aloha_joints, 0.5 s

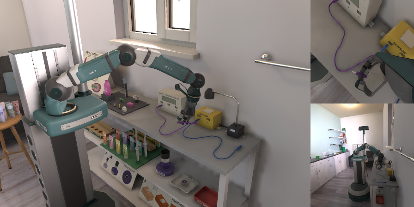R joints -54 61 59 72 -40, 395 445 66, -5 -73 -68, -13 68 -72, 1, tips 18 34 107, 20 54 108, 7 45 63. Torso joints 595. Base. Camera 1130 -405 674, -67 62 -40, 69 72 -3
[-0.943, 1.059, 1.035, 1.259, -0.691, 0.01, 0.018, 0.034, 0.107, 0.020, 0.054, 0.108, 0.007, 0.045, 0.063, 0.595, 0.000, 0.000, 0.000]

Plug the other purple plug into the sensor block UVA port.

[-0.901, 0.937, 1.235, 0.972, -0.080, 0.00, 0.018, 0.042, 0.102, 0.021, 0.042, 0.099, 0.007, 0.046, 0.062, 0.595, 0.000, 0.000, 0.000]
